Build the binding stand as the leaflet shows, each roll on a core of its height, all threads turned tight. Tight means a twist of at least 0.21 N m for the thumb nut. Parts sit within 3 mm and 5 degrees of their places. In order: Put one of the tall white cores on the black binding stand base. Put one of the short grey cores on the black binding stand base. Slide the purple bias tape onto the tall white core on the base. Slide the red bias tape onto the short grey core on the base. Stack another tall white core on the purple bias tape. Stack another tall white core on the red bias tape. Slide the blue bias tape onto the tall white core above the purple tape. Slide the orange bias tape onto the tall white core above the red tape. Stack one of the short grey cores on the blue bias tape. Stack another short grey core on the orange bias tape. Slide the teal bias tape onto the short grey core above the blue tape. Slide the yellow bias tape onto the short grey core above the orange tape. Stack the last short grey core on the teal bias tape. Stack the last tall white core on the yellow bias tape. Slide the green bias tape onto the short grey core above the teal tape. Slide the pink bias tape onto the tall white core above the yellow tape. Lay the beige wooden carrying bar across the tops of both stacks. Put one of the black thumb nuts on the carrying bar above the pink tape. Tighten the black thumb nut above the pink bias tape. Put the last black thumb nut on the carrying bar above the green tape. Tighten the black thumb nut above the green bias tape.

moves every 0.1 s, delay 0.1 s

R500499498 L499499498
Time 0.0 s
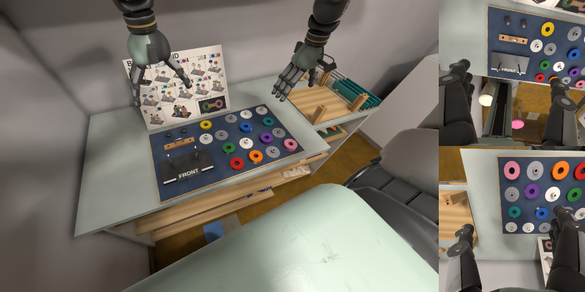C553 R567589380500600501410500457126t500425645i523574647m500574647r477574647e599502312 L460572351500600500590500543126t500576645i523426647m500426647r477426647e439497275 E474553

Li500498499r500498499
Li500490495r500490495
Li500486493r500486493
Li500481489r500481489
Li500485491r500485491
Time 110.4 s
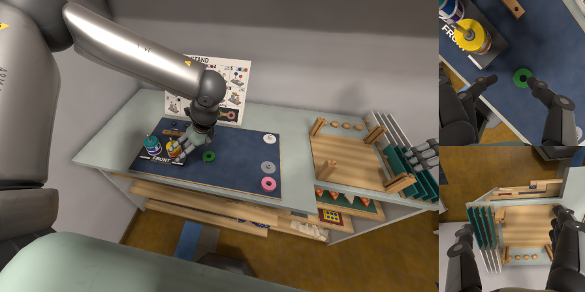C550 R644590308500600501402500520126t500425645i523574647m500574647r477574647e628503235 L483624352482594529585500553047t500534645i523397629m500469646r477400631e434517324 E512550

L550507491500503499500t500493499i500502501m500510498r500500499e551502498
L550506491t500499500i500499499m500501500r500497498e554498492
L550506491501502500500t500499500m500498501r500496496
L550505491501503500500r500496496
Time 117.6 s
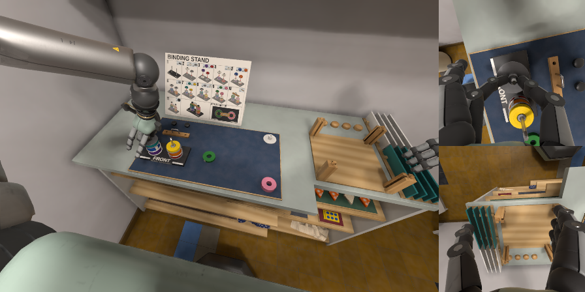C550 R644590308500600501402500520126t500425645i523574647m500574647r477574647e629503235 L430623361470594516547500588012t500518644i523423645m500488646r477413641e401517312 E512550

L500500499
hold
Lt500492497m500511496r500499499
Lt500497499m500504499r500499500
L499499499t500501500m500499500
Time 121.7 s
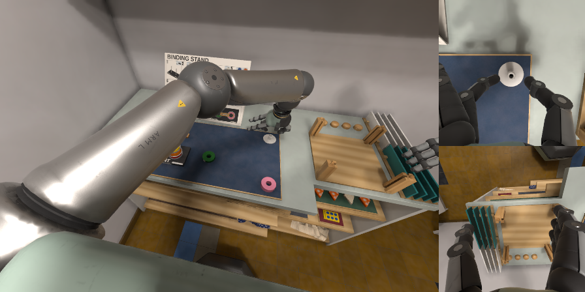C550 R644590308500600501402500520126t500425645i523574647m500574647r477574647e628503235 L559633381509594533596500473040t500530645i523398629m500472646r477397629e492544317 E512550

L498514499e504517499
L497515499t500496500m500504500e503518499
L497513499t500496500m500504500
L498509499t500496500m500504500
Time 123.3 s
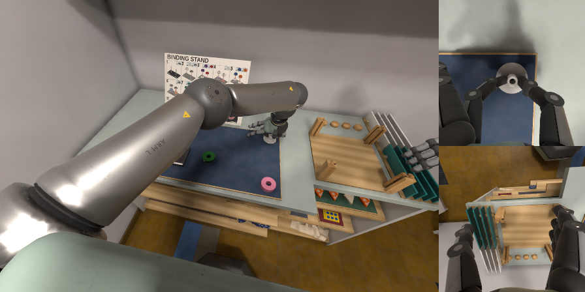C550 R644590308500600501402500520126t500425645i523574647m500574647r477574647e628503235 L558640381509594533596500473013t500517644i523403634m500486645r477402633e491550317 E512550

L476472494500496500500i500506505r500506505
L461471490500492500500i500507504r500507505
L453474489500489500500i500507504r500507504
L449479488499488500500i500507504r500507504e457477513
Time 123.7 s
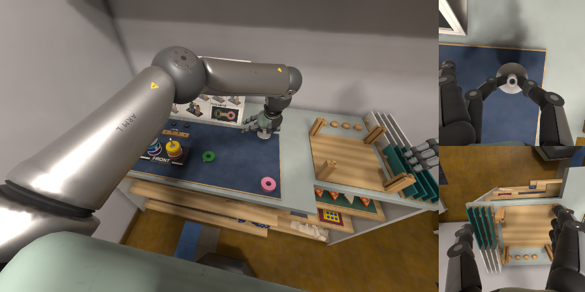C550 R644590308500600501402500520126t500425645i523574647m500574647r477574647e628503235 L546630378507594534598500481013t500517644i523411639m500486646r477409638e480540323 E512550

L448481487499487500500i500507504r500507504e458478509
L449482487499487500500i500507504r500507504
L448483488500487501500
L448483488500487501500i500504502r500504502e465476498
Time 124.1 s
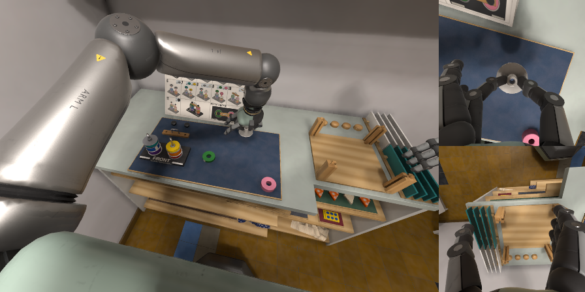C550 R644590308500600501402500520126t500425645i523574647m500574647r477574647e628503235 L524622373501594535600499500013t500517644i523419644m500486646r477418643e459530327 E512550

L448482488499487500500e467470493
L447482488499487500500i500502501r500503501e465477493
L447484488499487501500e466477490
L447486488499487501500e467480489
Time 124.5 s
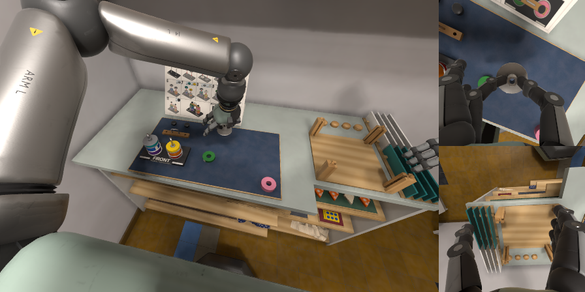C550 R644590308500600501402500520126t500425645i523574647m500574647r477574647e628503235 L502614368494594534598499519013t500517644i523421645m500486646r477421645e442519325 E512550

L447489487499487500500e463488490
L446494487499487500500
L445497488500487501500e464492488
L446499488500488501500e468489485
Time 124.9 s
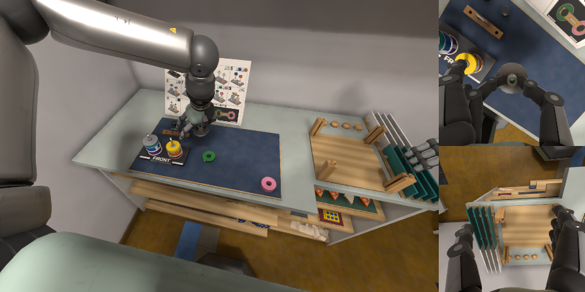C550 R644590308500600501402500520126t500425645i523574647m500574647r477574647e628503235 L479610363488594532592499538013t500517644i523422645m500486646r477422645e425513320 E512550

L449499488499488500500e467494485
L453499489499489500500
L464499491500492500500
L476500494500494501500
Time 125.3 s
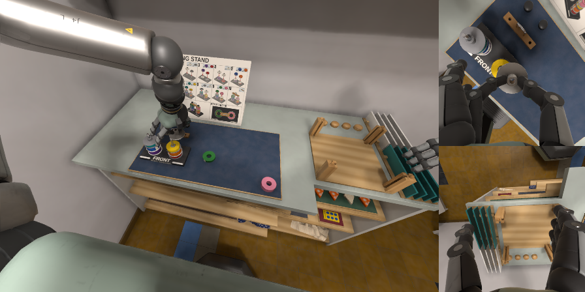C550 R644590308500600501402500520126t500425645i523574647m500574647r477574647e629503235 L457610358483594529585499553013t500517644i523422645m500486646r477422645e410510314 E512550

L488500497
hold
hold
hold
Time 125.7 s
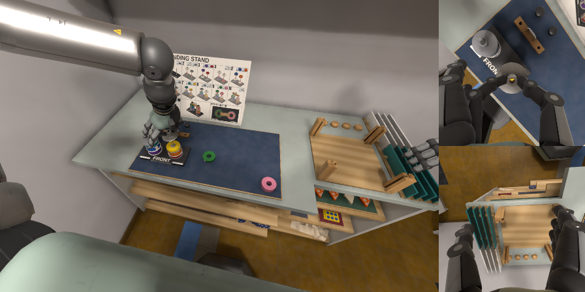C550 R644590308500600501402500520126t500425645i523574647m500574647r477574647e628503235 L453610357481594528583500556013t500517644i523422645m500486646r477422645e405511312 E512550

L499502499
L498505499
L499506499
L499507499
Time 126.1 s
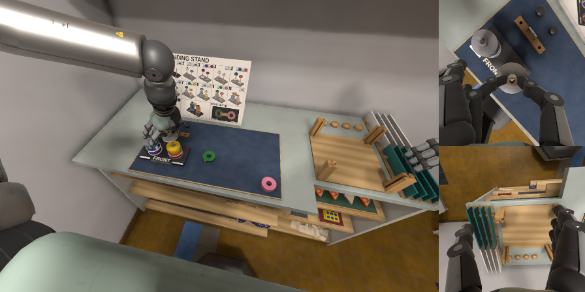C550 R644590308500600501402500520126t500425645i523574647m500574647r477574647e628503235 L453612357481594528583500556013t500517644i523422645m500486646r477422645e405512312 E512550

L499512499
L499517499
L499520500
L499520500
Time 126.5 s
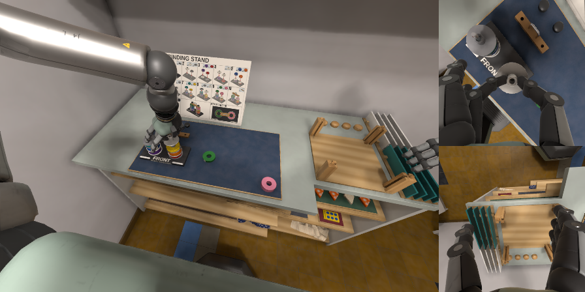C550 R644590308500600501402500520126t500425645i523574647m500574647r477574647e628503235 L453619357480594528583500556013t500517644i523422645m500486646r477422645e406516315 E512550

L499516499
L500510499
L500504499
hold
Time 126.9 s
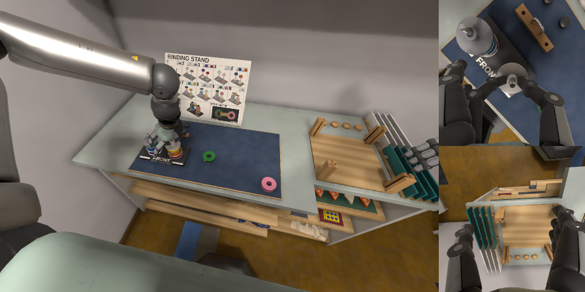C550 R644590308500600501402500520126t500425645i523574647m500574647r477574647e628503235 L453624357480594528583500556013t500517644i523422645m500486646r477422645e407518317 E512550

hold
L499499499t500495498m500507497
Lt500499500m500501500
L499498499t500501500m500499500
Lt500501500
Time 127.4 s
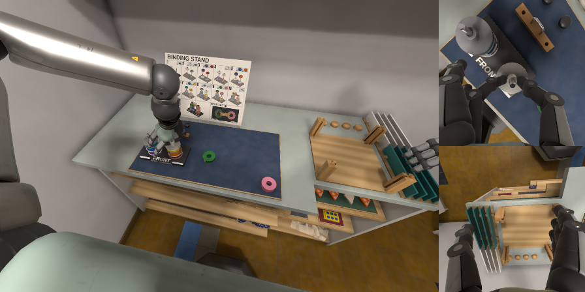C550 R644590308500600501402500520126t500425645i523574647m500574647r477574647e628503235 L453624357481594528583500556015t500517644i523422645m500485646r477422645e407519317 E512550

Lt500501500m500500499
L500499499t500501500m500499500
L502492499t500505500i500498499m500495500r500498499e504493499
L507486498500499500500t500509500i500487493m500490500r500488493
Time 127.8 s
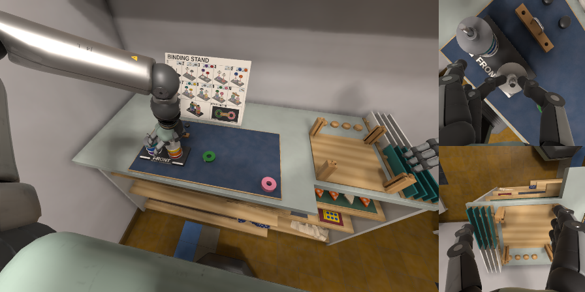C550 R644590308500600501402500520126t500425645i523574647m500574647r477574647e629503235 L453624357481594528583500556018t500519645i523422645m500484646r477422645e408517316 E512550

L522492497500496500500t500512500i500485491m500488500r500486492
L537503497500493500500t500513500i500486492m500488500r500486492
L546514496500490500500t500513500i500488491m500488500r500489493
L549520496500487500500t500513500i500490492m500488500r500491493
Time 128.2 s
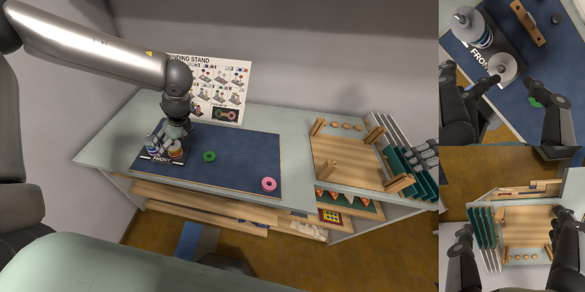C550 R644590309500600501402500520126t500425645i523574647m500574647r477574647e629503236 L463622356479594527579500561040t500529645i523408637m500472646r477409638e417516320 E512550

L547521496500487500500t500513500m500488500r500492494e558517516
L543519496500488499500t500513500m500488500e553515510
L533515496500491499500t500508500e543509504
L520509497501494500500t500505500i500499499e531501499
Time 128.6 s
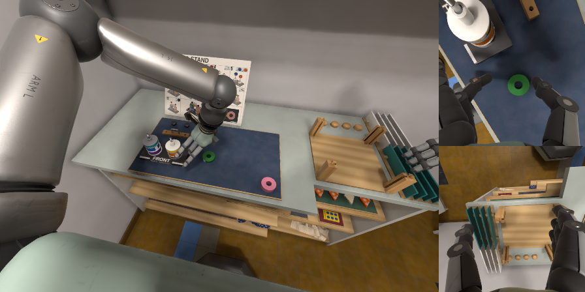C550 R644590308500600501402500520126t500425645i523574647m500574647r477574647e628503235 L483631355474594522566501575069t500544645i523399630m500458646r477398630e441522327 E512550

L509504498e517499498
L501500499500499499500e505501500
Le499502501
L498500500
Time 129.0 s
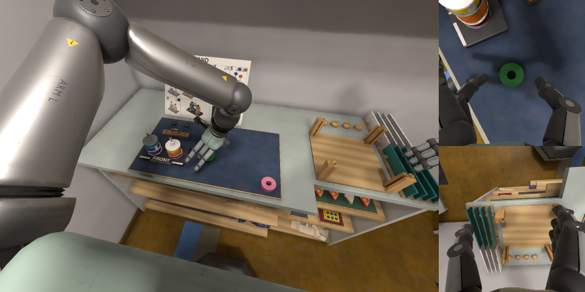C550 R644590308500600501402500520126t500425645i523574647m500574647r477574647e628503235 L489633354473594521561500579077t500548645i523398629m500453646r477398629e449522326 E512550

hold
hold
L500505499t500496500m500504500
L499511499t500494500m500506500
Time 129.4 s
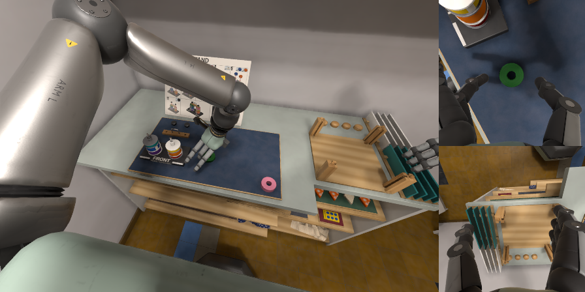C550 R644590308500600501402500520126t500425645i523574647m500574647r477574647e628503235 L489633354473594521561500579077t500548645i523398629m500453646r477398629e449523327 E512550

L498516500t500495500
L499518500m500505500
L499516499t500496500m500505500
L499510499t500496500m500505500
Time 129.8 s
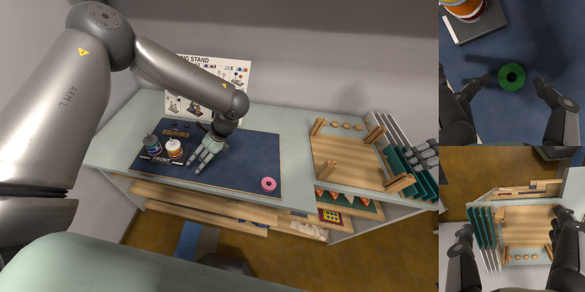C550 R644590308500600501402500520126t500425645i523574647m500574647r477574647e628503235 L489640354473594521561500579067t500544645i523398629m500459646r477398629e451527328 E512550

L499506499t500495500m500505500
L499503499t500495500m500505500
L499502499t500495500m500505500
Lt500495500m500505500
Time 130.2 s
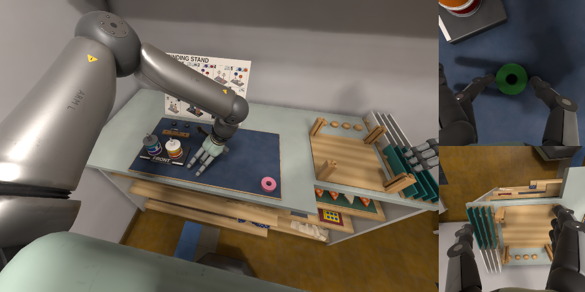C550 R644590308500600501402500520126t500425645i523574647m500574647r477574647e628503235 L489644354473594521561500579057t500539645i523398629m500465646r477398629e451530329 E512550

Lt500495500m500505500
Lt500498500m500502500
Lt500494499i500503502m500508499r500501501
L499498499t500490498i500506505m500514497r500505504
L499489499t500489498i500506505m500517496r500508506
L499477500t500488498i500506505m500517496
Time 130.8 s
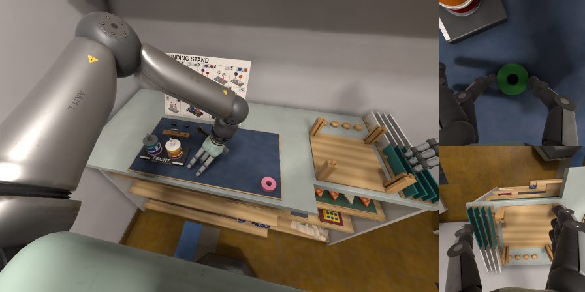C550 R644590308500600501402500520126t500425645i523574647m500574647r477574647e628503235 L489644354473594521561500579050t500536645i523400631m500468646r477399631e451530329 E512550

L499463499i500506505m500517496r500506505e496475492
L498453499i500507504r500507504
L497450499i500507504r500507504
L492455500i500507504r500507504e494465484
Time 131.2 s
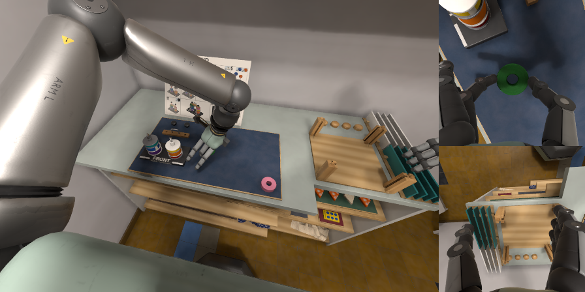C550 R644590308500600501402500520126t500425645i523574647m500574647r477574647e628503235 L489629354474594521562500579049t500535645i523408637m500469646r477408638e448519325 E512550

L479465502500499500500i500507504r500507504e487468484
L465475504500497500500
L453486505500496500500i500506503r500507503
L447494506500495500500i500505503r500505502
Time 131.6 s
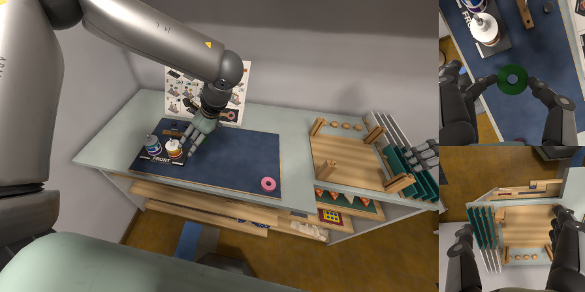C550 R644590308500600501402500520126t500425645i523574647m500574647r477574647e628503236 L480614356473594521560499580049t500535645i523416642m500469646r477417643e439507319 E512550

L446499506499495500500
L447499507500495501500e464501492
L448499506500495501500e465501490
L448499506500495500500
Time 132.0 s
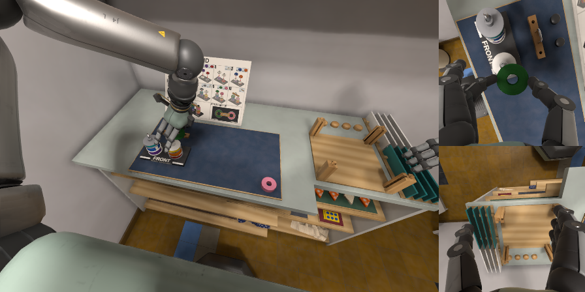C550 R644590308500600501402500520126t500425645i523574647m500574647r477574647e629503235 L458612358472594518554500584049t500535645i523421645m500469646r477421644e421507316 E512550

L449500506500496500500
L453500505500496500500
L465500504500497500500
L478499502500498501500
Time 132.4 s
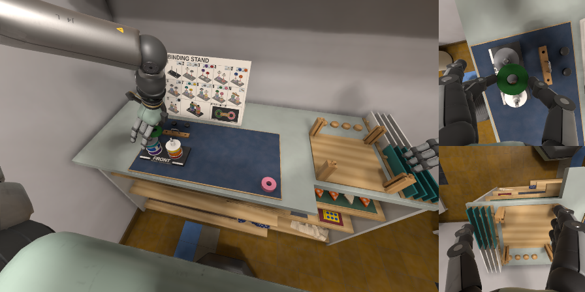C550 R644590308500600501402500520126t500425645i523574647m500574647r477574647e629503235 L436612361471594516548500588049t500535645i523421645m500469646r477422644e405509310 E512550

L489499501
L497499500501499500500
hold
hold
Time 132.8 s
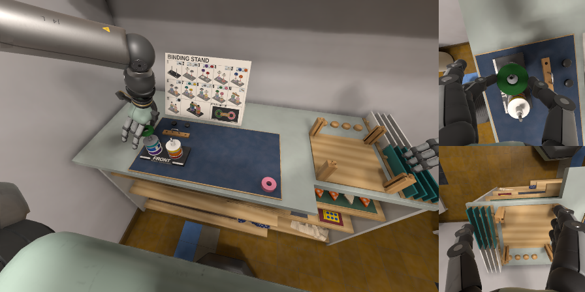C550 R644590308500600501402500520126t500425645i523574647m500574647r477574647e629503235 L430612362470594516546500589049t500535645i523421645m500469646r477422644e401510309 E512550

L499509498
L498519497
L498521498
L499517499
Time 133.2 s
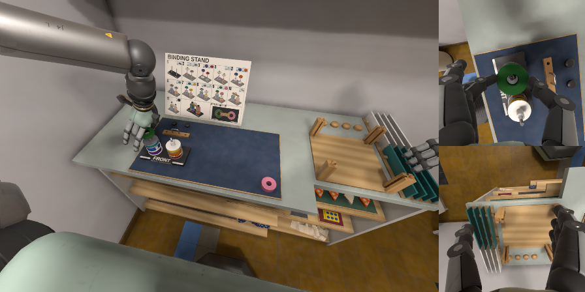C550 R644590308500600501402500520126t500425645i523574647m500574647r477574647e629503236 L429616362470594516546500589049t500535645i523421645m500469646r477422644e401512310 E512550

L500514499
L500511499
L500506499
hold
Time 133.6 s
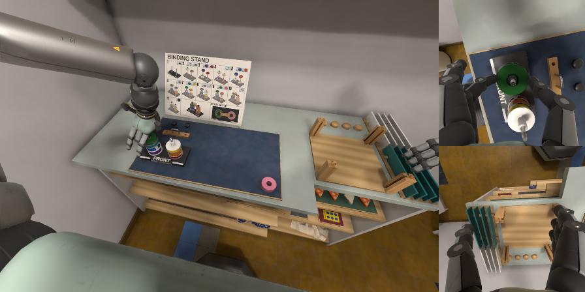C550 R644590308500600501402500520126t500425645i523574647m500574647r477574647e629503235 L430623362470594516546500589049t500535645i523421645m500469646r477422644e402516312 E512550

hold
L499499499t500491498i500501500m500513497
Lt500497499m500505499
L499499499t500501500i500499500m500499500
Li500499500
Lt500501500
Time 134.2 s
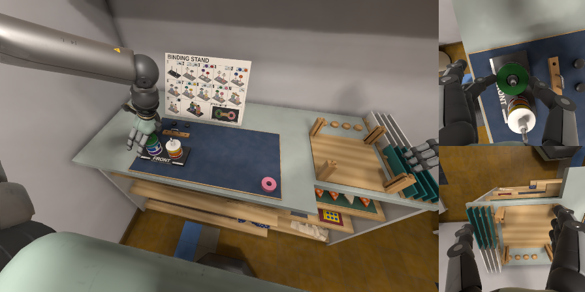C550 R644590308500600501402500520126t500425645i523574647m500574647r477574647e629503235 L430623362470594516546500589052t500537645i523421645m500467646r477422644e402516312 E512550

L500497499t500501500m500499500
L502489498t500503500m500497500
L508482496500501500500t500507500i500492496m500492500r500492496
L523482491500503500500t500509500i500486492m500490500r500487493
L537486485500505500500t500510500i500486492m500489500r500486492
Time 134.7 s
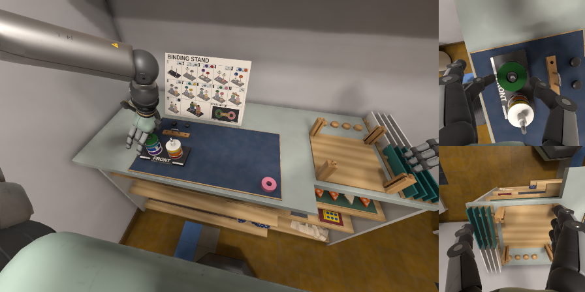C550 R644590308500600501402500520126t500425645i523574647m500574647r477574647e629503235 L431619361470594516547500588058t500540645i523419644m500464646r477420644e402514311 E512550

L547494482500507500500t500506500i500488492r500487492
L550500481500508501500i500491493r500490493e538492513
L551504481500508501500r500492494e542494513
L551506481500508500500i500496497r500495496e542498512
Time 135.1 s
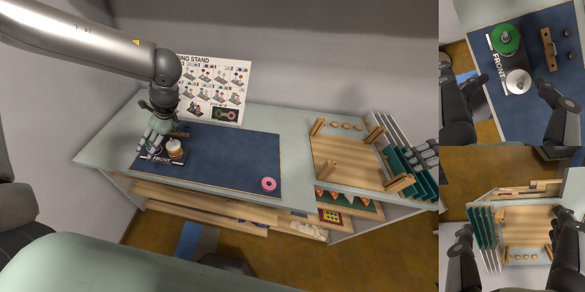C550 R644590308500600501402500520126t500425645i523574647m500574647r477574647e628503235 L453616353471594520556500583077t500548645i523403634m500453646r477402633e419509316 E512550

L550507481499508499500i500496496r500497497e541501511
L549507481499508499500e543503510
L548509482500508500500i500497497r500499499e544505508
L549509482500508500500r500496496e546506506
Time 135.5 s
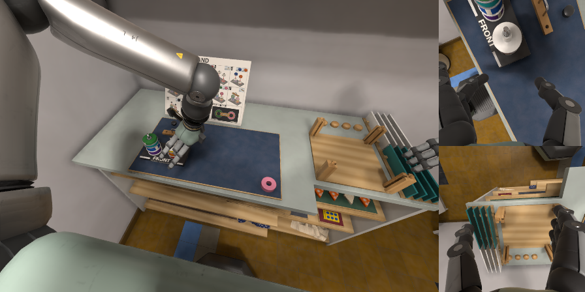C550 R644590308500600501402500520126t500425645i523574647m500574647r477574647e628503235 L473619346474594522565500576077t500548645i523400631m500453646r477400631e433509320 E512550

L550508481500508499500r500496496e546507503
L550508481500508499500e545507500
L550509482500508499500r500496496
L549509482500509500500r500496496
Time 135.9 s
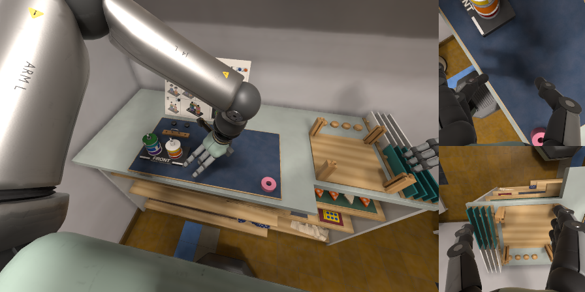C550 R644590308500600501402500520126t500425645i523574647m500574647r477574647e628503235 L496623338477594525574500568077t500548645i523398629m500453646r477400632e453512321 E512550

L549508482500509500500
L550508481500508499500
L549508481500508499500
L549508481500508499500e544511483
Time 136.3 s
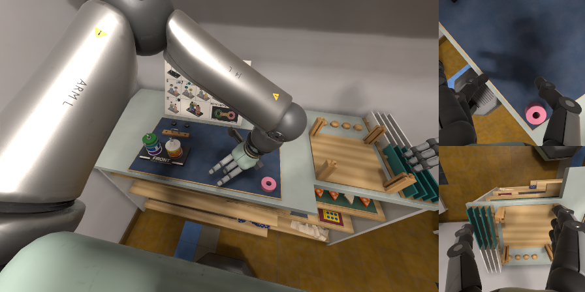C550 R644590308500600501402500520126t500425645i523574647m500574647r477574647e628503235 L518627331480594528582501558077t500548645i523398629m500453646r477400632e473517318 E512550

L547508482501508500500
L542507484501507500500
L532505488500506499500e524515489
L520503492500504499500e513516497
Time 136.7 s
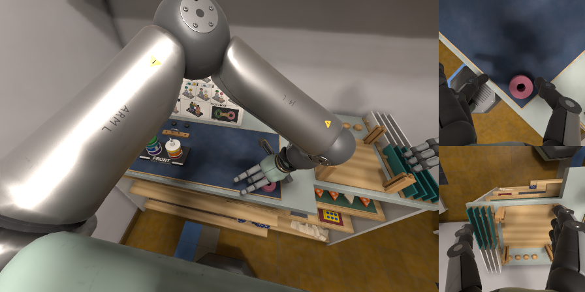C550 R644590309500600501402500520126t500425645i523574647m500574647r477574647e628503236 L542632323483594530588501547077t500548645i523398629m500453646r477400632e493523309 E512550

L509501496e506511500
hold
hold
hold
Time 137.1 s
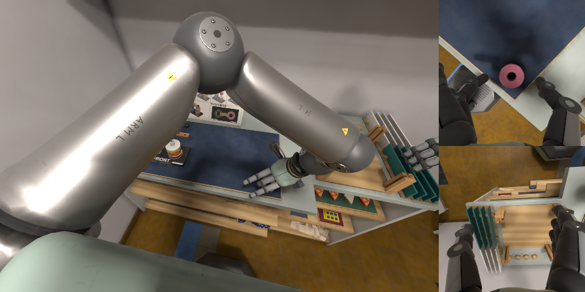C550 R644590309500600501402500520126t500425645i523574647m500574647r477574647e628503235 L546632321484594531590500544077t500548645i523398629m500453646r477400632e495526309 E512550

L499505499t500499500m500502500r500497497
L499512499t500496500m500505500e503514503
L499517499m500505500e504517503
L499518499m500505500r500497497e504516502
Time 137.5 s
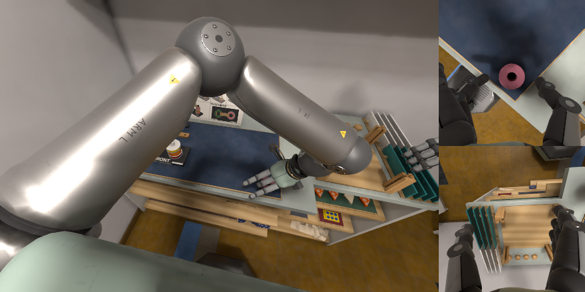C550 R644590309500600501402500520126t500425645i523574647m500574647r477574647e628503236 L546636321484594531590500545073t500546645i523398629m500456646r477400632e496530310 E512550

L499515498t500498500m500505500e503514502
L499510498t500496500m500505500e502512502
L499506499t500496500m500505500
L499503499t500495500m500505500
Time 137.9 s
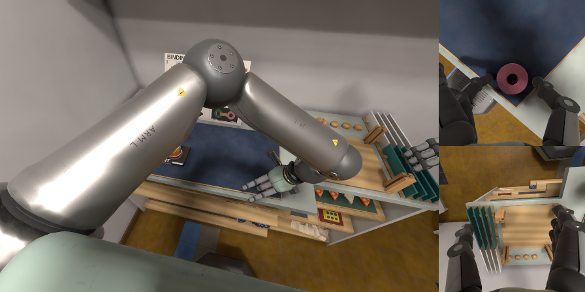C550 R644590309500600501402500520126t500425645i523574647m500574647r477574647e628503235 L546642321484594531590500545065t500544645i523398629m500461646r477401632e496534311 E512550

L499502499t500495500m500505500
Lt500495500m500505500
Lt500495500m500505500
Lt500495500m500505500
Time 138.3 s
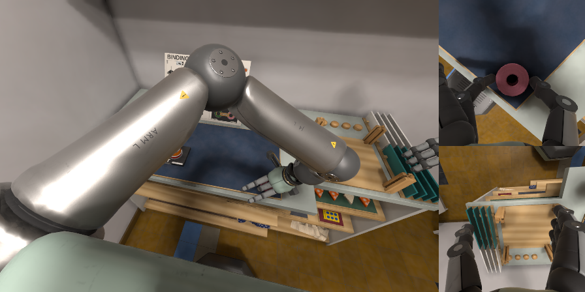C550 R644590309500600501402500520126t500425645i523574647m500574647r477574647e628503235 L546643321484594531590500545055t500539645i523398629m500466647r477401632e497535311 E512550

Lt500499500m500501500
L499498500t500496499i500501501m500507498r500497498
L497489500t500492498i500505504m500514497r500501500
L493480501t500489498i500506505m500517496r500504503e492483501
L481473506i500506505r500506505e483474505
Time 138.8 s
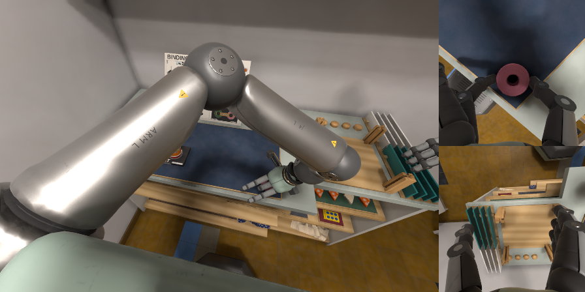C550 R644590309500600501402500520126t500425645i523574647m500574647r477574647e628503235 L546641321484594531590500545050t500536645i523399631m500469646r477401632e496534311 E512550

L468471511500499500500t500488498i500506505m500517496r500506505e473466507
L459474515500498500500i500507505r500507505e466465508
L455479516500498500500i500507504e462473510
L455481516499498500500i500507504r500505503e459480512
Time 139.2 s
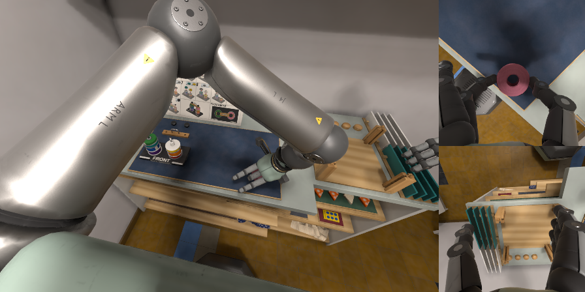C550 R644590309500600501402500520126t500425645i523574647m500574647r477574647e628503236 L533630326484594531589500546049t500536645i523407637m500469646r477408638e485520314 E512550

L454482517499498500500i500507504r500505503
L453482518500498500500i500507504r500506503
L453482517500497501500i500507504r500505503
L455482516i500507503r500505502
